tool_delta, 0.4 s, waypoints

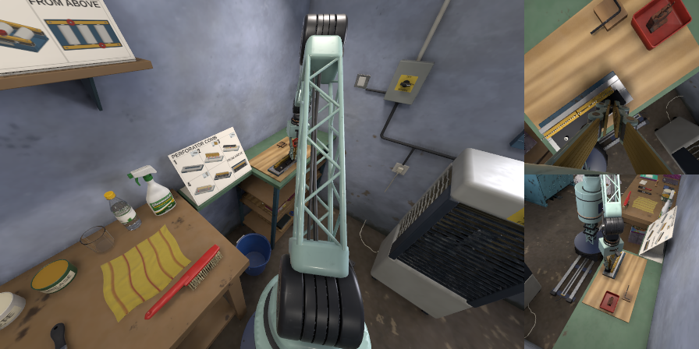R 216 685 991, 0 100 0, 100 0 10, 8. Base. Camera 1600, 0 65 76, 100 0 0

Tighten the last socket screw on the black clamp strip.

R500500498500500500515 B500500500
